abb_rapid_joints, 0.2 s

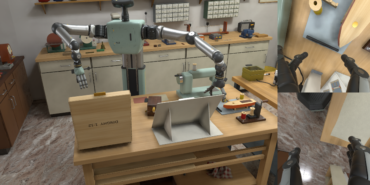R joints 114 59 -128 124 -68 0 106, 423 -301 951, 1 1 -100, 71 71 1, 126, tips 0 -75 145, 23 74 147, 0 74 147, -23 74 147. L joints 86 74 -118 42 -68 23 -71, 371 769 883, -1 -2 -100, 68 73 -2, 92, tips 0 58 146, 23 -103 129, 0 -52 147, -23 -99 132. Torso joints 786. Base. Camera 2063 610 1675, -88 -23 -41, -23 97 -4
T_ROB_R: MoveAbsJ [113.6,58.6,-128.0,123.8,-67.9,0.4,106.1], vmax, fine, tool0;
T_ROB_R: g_MoveTo 126.1;
T_ROB_R: Set_thumb [0.0,-75.3,145.1];
T_ROB_R: Set_index [23.0,73.7,146.7];
T_ROB_R: Set_middle [0.0,73.7,146.7];
T_ROB_R: Set_ring [-23.0,73.7,146.7];
T_ROB_L: MoveAbsJ [86.3,74.4,-117.8,41.7,-67.8,22.8,-71.4], vmax, fine, tool0;
T_ROB_L: g_MoveTo 92.1;
T_ROB_L: Set_thumb [0.0,58.3,145.5];
T_ROB_L: Set_index [23.0,-102.5,129.1];
T_ROB_L: Set_middle [0.0,-51.5,146.9];
T_ROB_L: Set_ring [-23.0,-99.1,132.3];
Set_torso [785.7];
Set_base [0.0,0.0,0.0];

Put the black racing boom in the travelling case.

T_ROB_R: Set_index [23.0,73.6,146.8];
T_ROB_R: Set_middle [0.0,73.6,146.8];
T_ROB_R: Set_ring [-23.0,73.6,146.8];
T_ROB_L: MoveAbsJ [84.5,74.5,-114.7,40.3,-69.1,22.7,-60.2], vmax, fine, tool0;
T_ROB_L: g_MoveTo 76.5;
T_ROB_L: Set_thumb [0.0,51.2,144.5];
T_ROB_L: Set_index [23.0,-102.0,129.8];
T_ROB_L: Set_middle [0.0,-40.5,141.9];
T_ROB_L: Set_ring [-23.0,-102.6,128.9];
Set_base [0.0,-0.1,0.0];
